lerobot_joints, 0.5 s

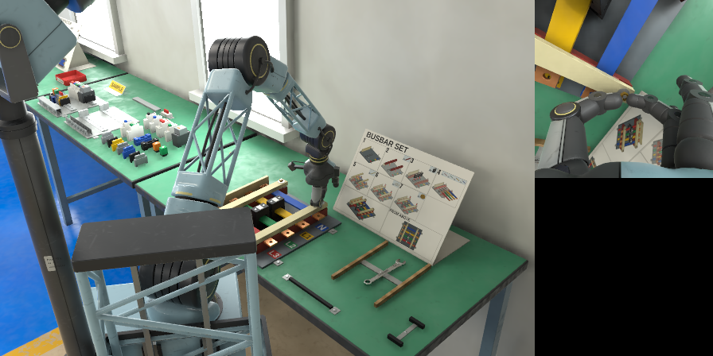R joints 27 42 -13 98 23 30 -28, 672 -433 75, 19 -8 -98, 88 -43 21, 5, tips 0 -15 157, 30 95 177, 0 14 162, -30 94 176. Torso joints 481. Base. Camera -882 -93 1066, 86 -9 -49, -13 -99 -4
{"j1.pos": 26.8, "j2.pos": 41.8, "j3.pos": -13.1, "j4.pos": 98.4, "j5.pos": 22.6, "j6.pos": 30.5, "j7.pos": -28.5, "grip.pos": 4, "thumb_x.pos": 0.0, "thumb_y.pos": -14.5, "thumb_z.pos": 157.2, "index_x.pos": 30.3, "index_y.pos": 94.8, "index_z.pos": 176.5, "middle_x.pos": 0.0, "middle_y.pos": 14.1, "middle_z.pos": 161.5, "ring_x.pos": -30.3, "ring_y.pos": 94.4, "ring_z.pos": 176.2, "t1.pos": 480.6, "forward.pos": 0.0, "left.pos": 0.0, "turn_left.pos": 0.0}

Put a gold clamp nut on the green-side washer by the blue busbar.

{"j1.pos": 26.7, "j2.pos": 41.4, "j3.pos": -13.2, "j4.pos": 98.5, "j5.pos": 22.2, "j6.pos": 30.7, "j7.pos": -28.6, "grip.pos": 0, "thumb_x.pos": 0.0, "thumb_y.pos": -10.5, "thumb_z.pos": 155.2, "index_x.pos": 30.3, "index_y.pos": 94.6, "index_z.pos": 176.7, "middle_x.pos": 0.0, "middle_y.pos": 2.1, "middle_z.pos": 154.5, "ring_x.pos": -30.3, "ring_y.pos": 94.5, "ring_z.pos": 176.1, "t1.pos": 480.6, "forward.pos": 0.0, "left.pos": 0.0, "turn_left.pos": 0.0}
